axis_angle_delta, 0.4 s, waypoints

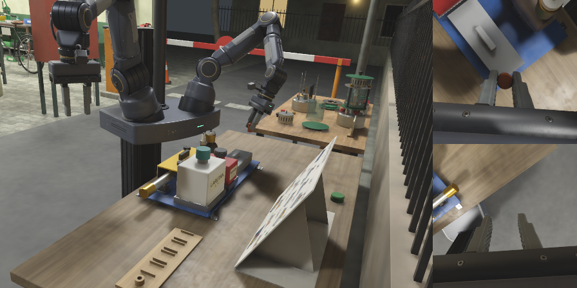R 351 -538 338, 0 0 -100, -17 -99 0, 36. L 356 172 174, -15 -37 -92, -92 38 0, 19. Base. Camera 1195 -920 592, -64 68 -35, 71 70 7

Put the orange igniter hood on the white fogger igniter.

right position: 0.0 0.0 0.0
left position: -6.1 -10.8 2.6; rotation: 0.00 0.01 -1.00 33.9; gripper: 1.1
base: 0.0 0.0 0.0
